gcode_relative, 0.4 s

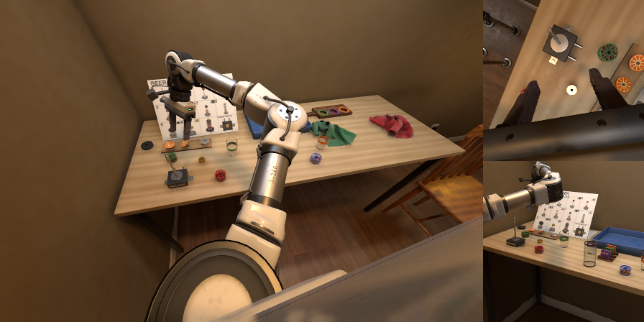R 768 53 215, -19 28 -94, 84 54 0, 70. Camera 244 -23 598, 63 -20 -75, -30 -95 0

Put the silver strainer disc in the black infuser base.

G91 G1 X58.0 Y-31.0 Z-40.8 A4.3 B2.9 C-14.8 S70.0
